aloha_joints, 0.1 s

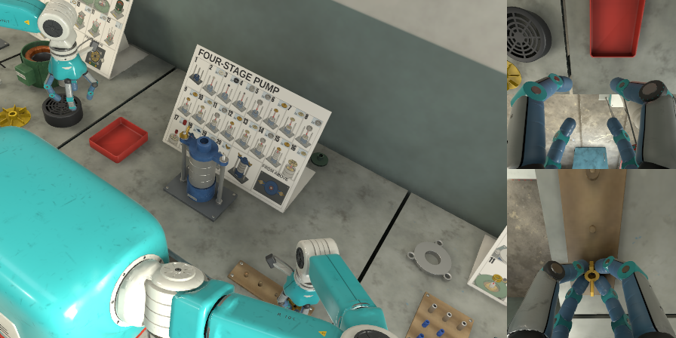R joints 67 103 -84 132 88 -63 89, 308 -418 21, 0 1 -100, 71 -71 -1, 15, tips 0 -14 124, 14 0 124, 0 14 124, -14 0 124. L joints 110 89 -90 127 -67 85 13, 355 306 199, 1 0 -100, 71 -70 1, 59, tips 0 36 123, 37 0 124, 0 -37 123, -36 0 123. Torso joints 363. Base. Camera -221 -504 1004, 61 29 -74, 55 -82 13
[1.926, 1.552, -1.567, 2.216, -1.164, 1.483, 0.235, 0.47, 0.000, 0.036, 0.123, 0.037, 0.000, 0.124, 0.000, -0.037, 0.123, -0.036, 0.000, 0.123, 1.167, 1.802, -1.466, 2.306, 1.530, -1.107, 1.558, 0.12, 0.000, -0.014, 0.124, 0.014, 0.000, 0.124, 0.000, 0.014, 0.124, -0.014, 0.000, 0.124, 0.363, 0.000, 0.000, 0.000]

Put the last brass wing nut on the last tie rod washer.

[1.926, 1.552, -1.567, 2.217, -1.163, 1.484, 0.235, 0.47, 0.000, 0.037, 0.123, 0.037, 0.000, 0.123, 0.000, -0.036, 0.123, -0.036, 0.000, 0.123, 1.165, 1.800, -1.467, 2.307, 1.527, -1.106, 1.561, 0.00, 0.000, -0.006, 0.119, 0.002, 0.000, 0.117, 0.000, 0.002, 0.117, -0.002, 0.000, 0.117, 0.363, 0.000, 0.000, 0.000]
